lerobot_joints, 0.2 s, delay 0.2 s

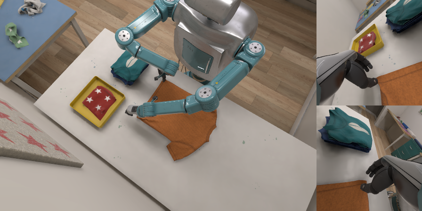R joints 95 17 -108 121 95 -98 -131, 309 -113 56, 15 9 -98, -51 -84 -16, 34, tips 15 22 124, 21 71 125, 4 71 125. L joints 98 0 -117 55 -61 32 158, 590 -77 57, 0 -1 -100, -43 90 -1, 33, tips 15 -23 124, 21 -71 125, 4 -71 125. Torso joints 269. Base. Camera 752 302 1196, -23 -26 -94, -65 76 -5
{"right_j1.pos": 94.9, "right_j2.pos": 16.7, "right_j3.pos": -107.6, "right_j4.pos": 121.3, "right_j5.pos": 94.6, "right_j6.pos": -98.0, "right_j7.pos": -130.9, "right_grip.pos": 35, "right_thumb_x.pos": 15.1, "right_thumb_y.pos": 22.5, "right_thumb_z.pos": 124.4, "right_index_x.pos": 20.9, "right_index_y.pos": 71.4, "right_index_z.pos": 125.4, "right_middle_x.pos": 4.3, "right_middle_y.pos": 71.2, "right_middle_z.pos": 125.3, "left_j1.pos": 98.1, "left_j2.pos": 0.0, "left_j3.pos": -116.5, "left_j4.pos": 55.2, "left_j5.pos": -60.9, "left_j6.pos": 32.0, "left_j7.pos": 158.4, "left_grip.pos": 35, "left_thumb_x.pos": 14.9, "left_thumb_y.pos": -22.9, "left_thumb_z.pos": 124.4, "left_index_x.pos": 21.2, "left_index_y.pos": -71.1, "left_index_z.pos": 125.3, "left_middle_x.pos": 3.8, "left_middle_y.pos": -71.1, "left_middle_z.pos": 125.2, "t1.pos": 268.7, "forward.pos": 0.0, "left.pos": 0.0, "turn_left.pos": 0.0}

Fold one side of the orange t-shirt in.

{"right_j1.pos": 97.5, "right_j2.pos": 22.0, "right_j3.pos": -102.8, "right_j4.pos": 118.7, "right_j5.pos": 103.4, "right_j6.pos": -97.2, "right_j7.pos": -125.9, "right_grip.pos": 37, "right_thumb_x.pos": 15.3, "right_thumb_y.pos": 21.6, "right_thumb_z.pos": 124.5, "right_index_x.pos": 20.9, "right_index_y.pos": 72.6, "right_index_z.pos": 125.4, "right_middle_x.pos": 4.3, "right_middle_y.pos": 72.2, "right_middle_z.pos": 125.3, "left_j1.pos": 102.0, "left_j2.pos": 2.9, "left_j3.pos": -115.4, "left_j4.pos": 59.9, "left_j5.pos": -60.2, "left_j6.pos": 34.1, "left_j7.pos": 158.2, "left_grip.pos": 37, "left_thumb_x.pos": 14.9, "left_thumb_y.pos": -21.5, "left_thumb_z.pos": 124.4, "left_index_x.pos": 21.2, "left_index_y.pos": -72.3, "left_index_z.pos": 125.3, "left_middle_x.pos": 3.8, "left_middle_y.pos": -71.5, "left_middle_z.pos": 125.2, "t1.pos": 269.4, "forward.pos": 0.0, "left.pos": -0.1, "turn_left.pos": 0.0}
